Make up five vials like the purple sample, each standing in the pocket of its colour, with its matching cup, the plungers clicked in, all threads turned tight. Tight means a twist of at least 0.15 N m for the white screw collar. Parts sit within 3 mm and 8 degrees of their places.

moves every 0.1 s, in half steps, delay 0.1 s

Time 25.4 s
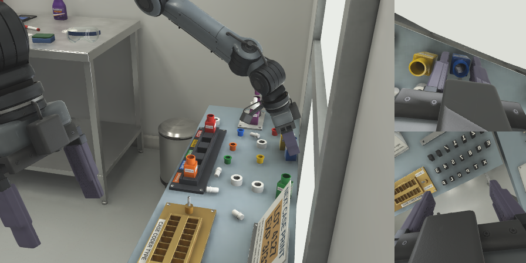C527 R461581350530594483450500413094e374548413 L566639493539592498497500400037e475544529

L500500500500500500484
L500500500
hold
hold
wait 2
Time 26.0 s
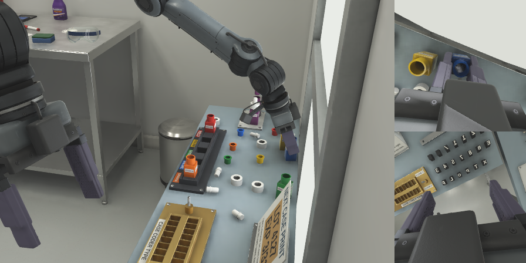C527 R461581350530594483450500413094e374548413 L566639493539592498497500400027e475544529

hold
hold
L500486500
L498472499
L486462497500502500500
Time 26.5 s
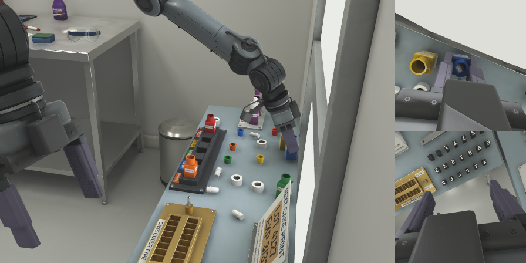C527 R461581350530594483450500413094e374548413 L566637493539592498497500400027e474544530

L469460495500504500500
L445462489500506500500
L422466484500506500500
L408474481500508500500
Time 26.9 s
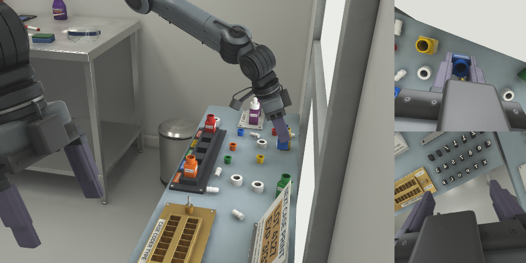C527 R461581350530594483450500413094e374548413 L557628491539592497493500400027e467544536

L405482480500510500500
L403490479500510500500
L403494479500510500500
L405496480500510500500e467478541
